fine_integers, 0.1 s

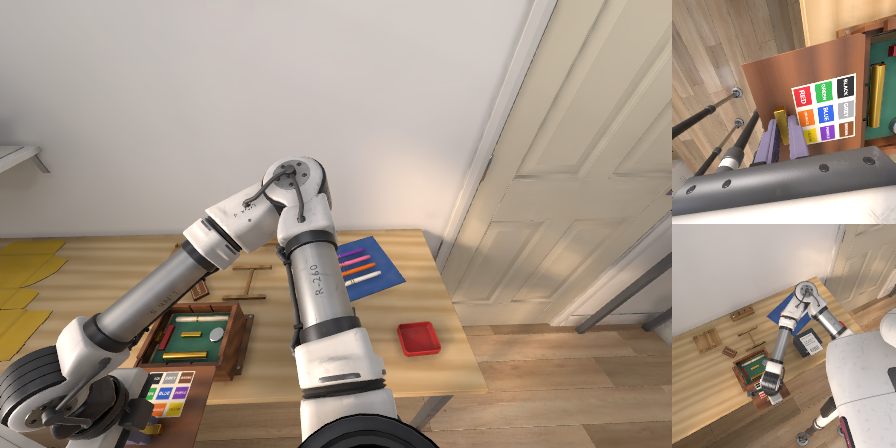R 251 362 107, 1 1 -100, 95 32 1, 13. Base. Camera 251 25 654, 72 22 -65, 30 -96 0
25144,36238,10743,18253,25563,131,1309,0,0,0

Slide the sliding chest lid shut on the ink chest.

25657,36399,10492,18259,25556,151,0,-12,18,0
